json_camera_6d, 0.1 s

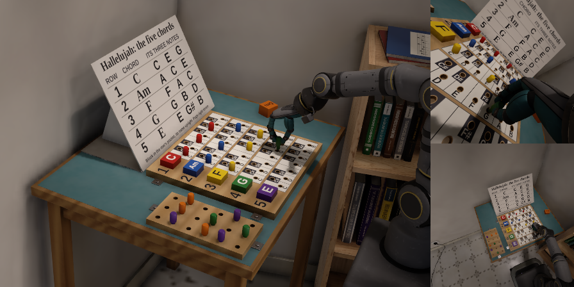R 171 -13 1690, -7 85 52, -83 -34 44, 9, tips 12 28 104, 20 49 105, 6 50 105. Base. Camera 918, 7 -85 -52
{"arm": {"position": [0.171, -0.013, 1.690], "rotation": [-0.548, 0.405, -0.732, -0.834, -0.336, 0.438], "gripper": 0.009, "thumb": [0.012, 0.028, 0.104], "index": [0.020, 0.049, 0.105], "middle": [0.006, 0.050, 0.105]}, "base": [0.000, 0.000, 0.000]}

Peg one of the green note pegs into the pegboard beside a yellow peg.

{"arm": {"position": [0.170, -0.009, 1.690], "rotation": [-0.548, 0.405, -0.732, -0.834, -0.336, 0.438], "gripper": 0.000, "thumb": [0.012, 0.037, 0.101], "index": [0.019, 0.046, 0.104], "middle": [0.005, 0.046, 0.103]}, "base": [0.000, 0.000, 0.000]}
